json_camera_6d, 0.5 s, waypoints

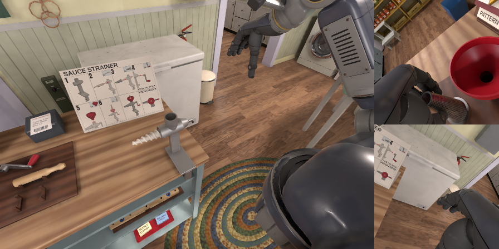R 154 -179 489, -13 65 75, -29 -74 60, 96, tips 15 -12 123, 21 106 124, 4 106 125, -13 107 122, -28 104 102. L -682 198 471, 3 68 73, 86 -39 32, 24, tips 15 -29 123, 21 -69 125, 4 -69 125, -12 -64 122, -28 -66 109. Base. Camera 601, 0 -70 -71
{"right": {"position": [0.154, -0.179, 0.489], "rotation": [-0.948, 0.143, -0.285, -0.293, -0.744, 0.601], "gripper": 0.096, "thumb": [0.015, -0.012, 0.123], "index": [0.021, 0.106, 0.124], "middle": [0.004, 0.106, 0.125], "ring": [-0.013, 0.107, 0.122], "little": [-0.028, 0.104, 0.102]}, "left": {"position": [-0.682, 0.198, 0.471], "rotation": [-0.503, -0.622, 0.600, 0.864, -0.388, 0.321], "gripper": 0.024, "thumb": [0.015, -0.029, 0.123], "index": [0.021, -0.069, 0.125], "middle": [0.004, -0.069, 0.125], "ring": [-0.012, -0.064, 0.122], "little": [-0.028, -0.066, 0.109]}, "base": [0.000, 0.000, 0.000]}

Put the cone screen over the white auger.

{"right": {"position": [0.154, -0.179, 0.489], "rotation": [-0.948, 0.143, -0.286, -0.293, -0.744, 0.600], "gripper": 0.096, "thumb": [0.015, -0.012, 0.123], "index": [0.021, 0.106, 0.124], "middle": [0.004, 0.106, 0.125], "ring": [-0.013, 0.107, 0.122], "little": [-0.028, 0.104, 0.102]}, "left": {"position": [-0.534, 0.151, 0.473], "rotation": [-0.476, -0.671, 0.568, 0.741, -0.654, -0.151], "gripper": 0.010, "thumb": [0.019, -0.058, 0.112], "index": [0.020, -0.048, 0.118], "middle": [0.004, -0.059, 0.122], "ring": [-0.012, -0.064, 0.122], "little": [-0.028, -0.065, 0.109]}, "base": [0.000, 0.000, 0.000]}
